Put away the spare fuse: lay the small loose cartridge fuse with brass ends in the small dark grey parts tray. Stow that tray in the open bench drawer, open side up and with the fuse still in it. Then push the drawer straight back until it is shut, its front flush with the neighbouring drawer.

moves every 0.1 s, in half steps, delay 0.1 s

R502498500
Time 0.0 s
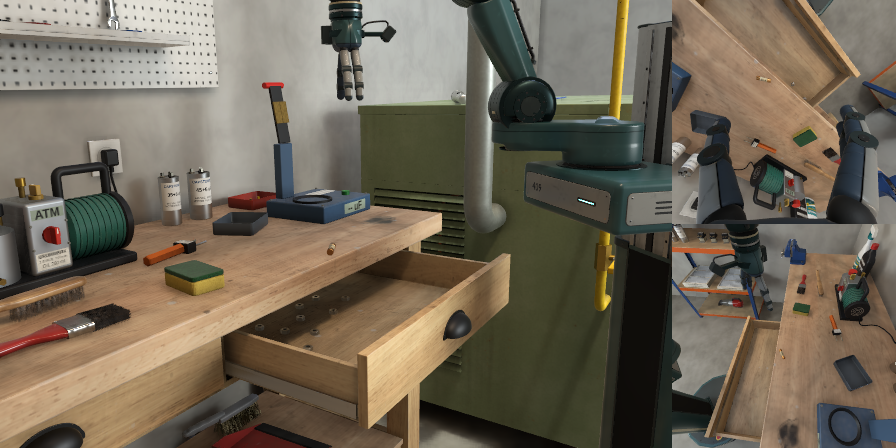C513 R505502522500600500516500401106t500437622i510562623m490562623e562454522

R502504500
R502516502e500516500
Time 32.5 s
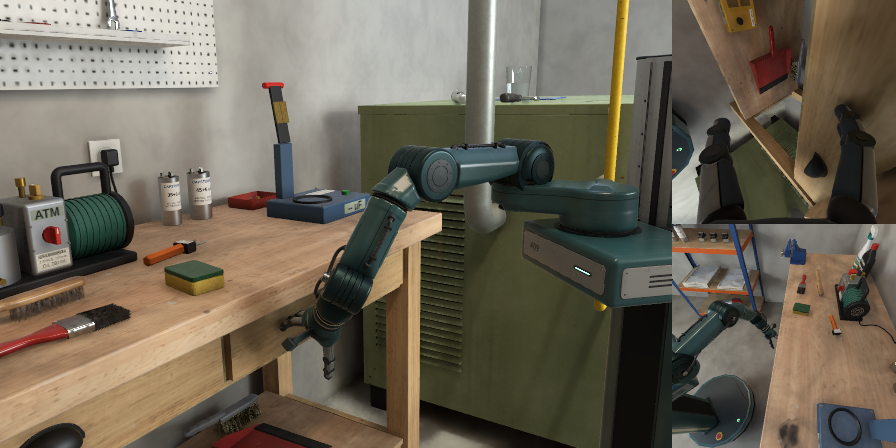C513 R483618506467572561438435543106t500436622i510558625m490563623e535535492

Ri500506498
R501500504i500507498
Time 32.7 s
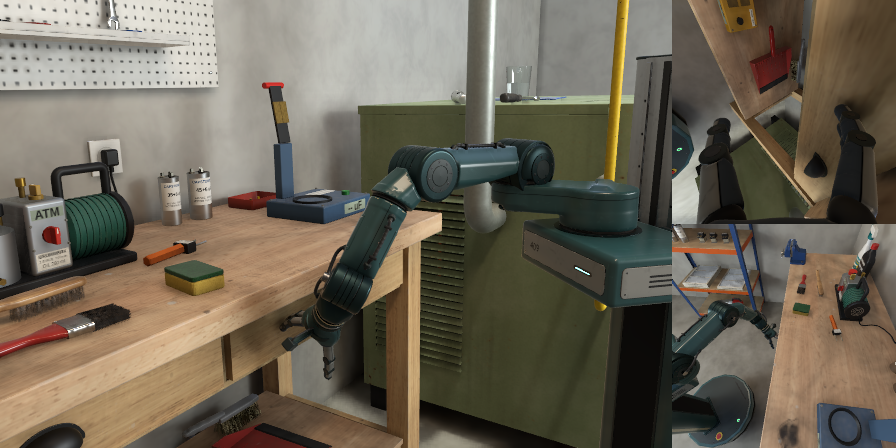C513 R483618506467572561438435543106t500436622i510557625m490563623e535535492

R512498498i500508497
R524494488i500508497
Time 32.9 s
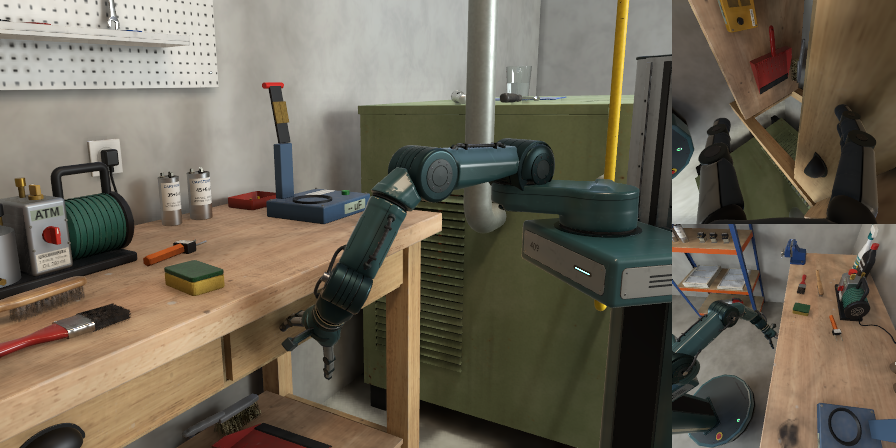C513 R484618506467572561438435543106t500436622i510558625m490563623e535535492

R544486473e524484486
R557482463i500499500
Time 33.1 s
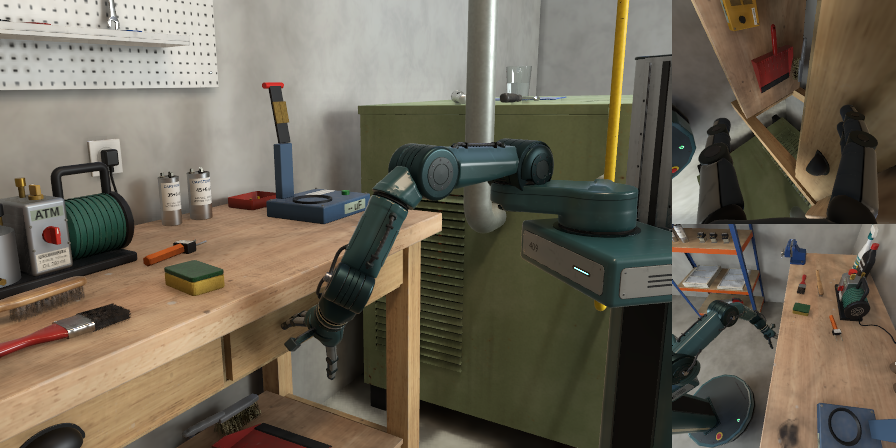C513 R486618505468573561437436544106t500436622i510564623m490563623e536533491

R561482460
R557486461
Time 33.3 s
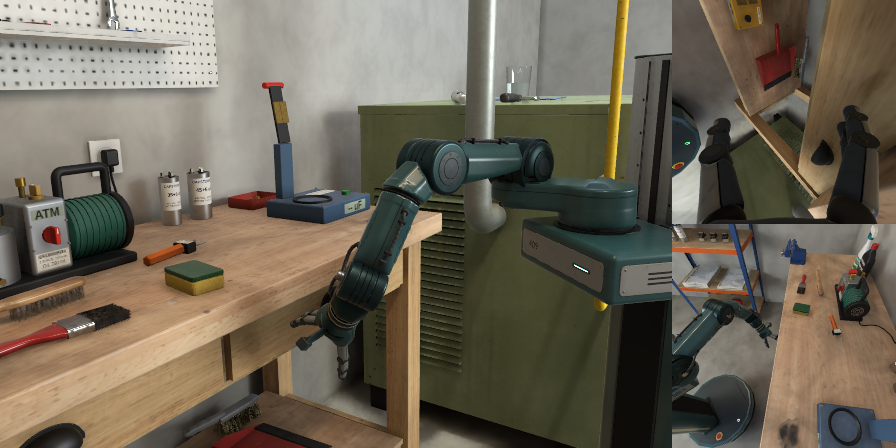C513 R492616501468573561437436544106t500436622i510565622m490563623e540531489

R544488471
R529492481
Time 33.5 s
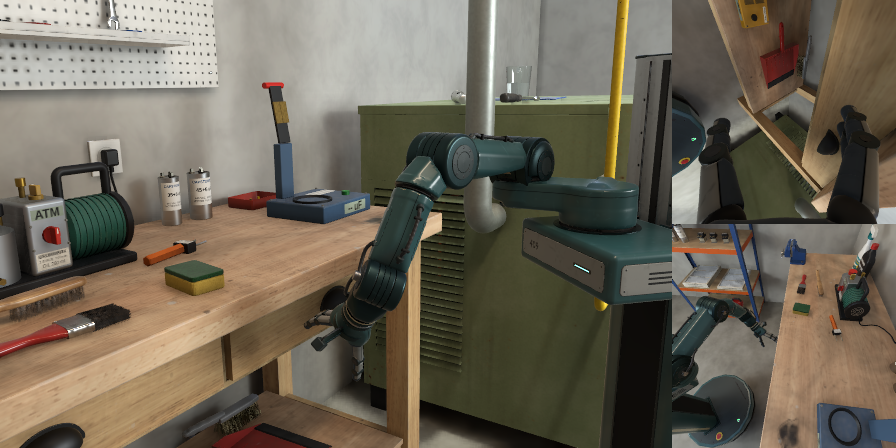C513 R498614496468573561437436544106t500436622i510563623m490563623e543528486

R515496492
hold
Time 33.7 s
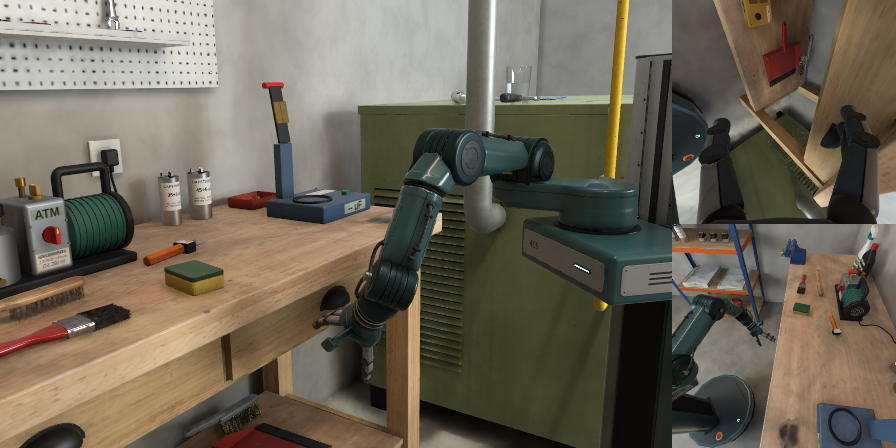C513 R501613494468573561437436544106t500436622i510563623m490563623e545527485

hold
hold
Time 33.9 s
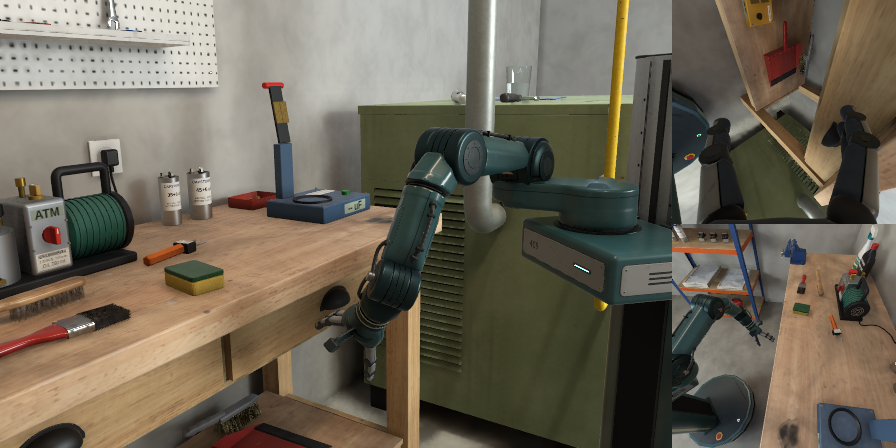C513 R502613494468573561437436544106t500436622i510563623m490563623e545527484

hold
hold
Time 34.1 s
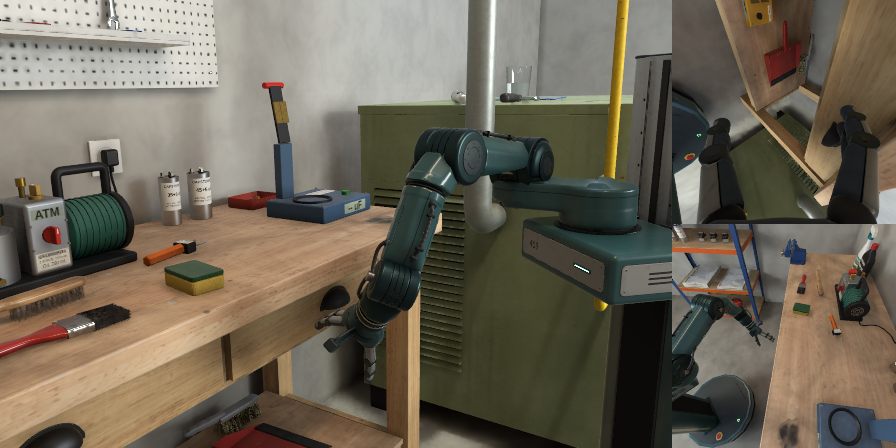C513 R501613494468573561437436544106t500436622i510563623m490563623e545527484

hold
hold
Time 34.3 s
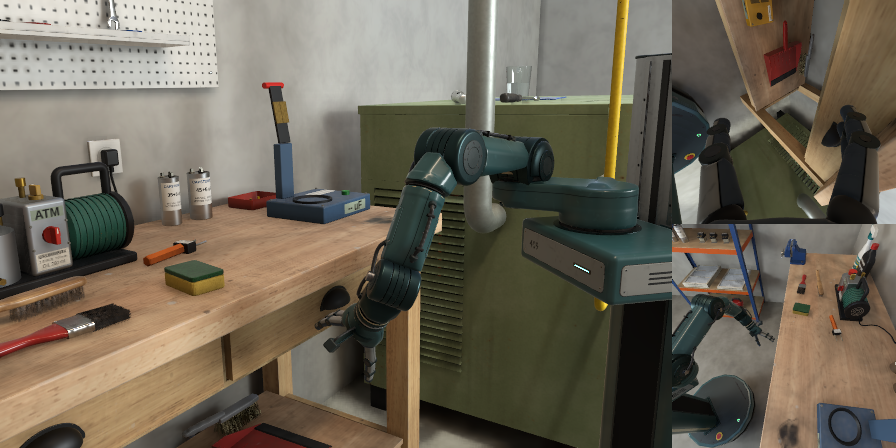C513 R501613494468573561437436544106t500436622i510563623m490563623e545527484

hold
hold
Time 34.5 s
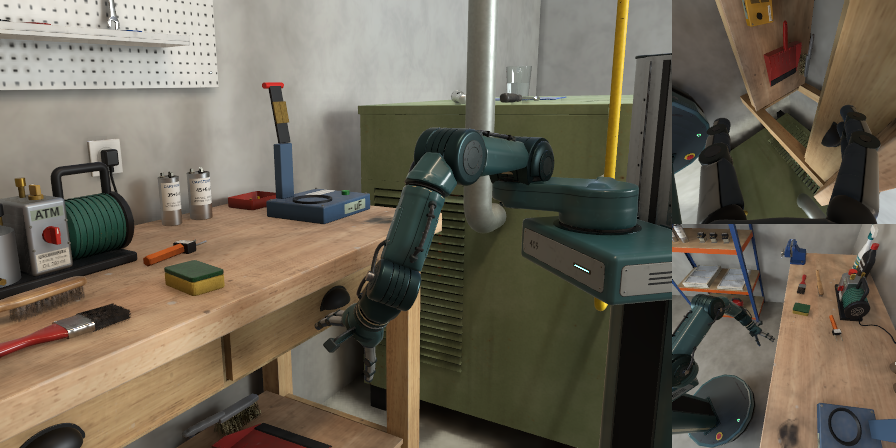C513 R501613494468573561437436544106t500436622i510563623m490563623e545527484

done
